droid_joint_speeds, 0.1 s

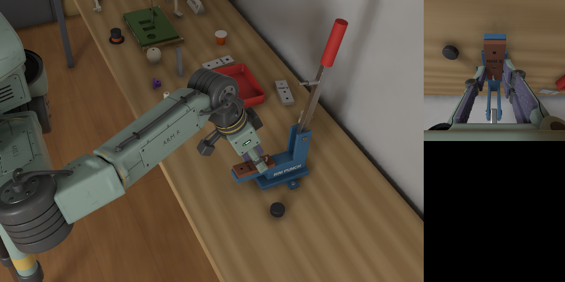R joints 114 104 -78 122 98 -70 25, 576 -331 76, 41 -11 -91, 25 97 0, 29. Torso joints 554. Base. Camera -2 -875 927, 45 54 -71, 78 -63 1

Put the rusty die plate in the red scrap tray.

[0.00, 0.03, 0.08, -0.03, 0.07, -0.06, -0.02, 0.99, 0.000, 0.000, 0.000, 0.00]
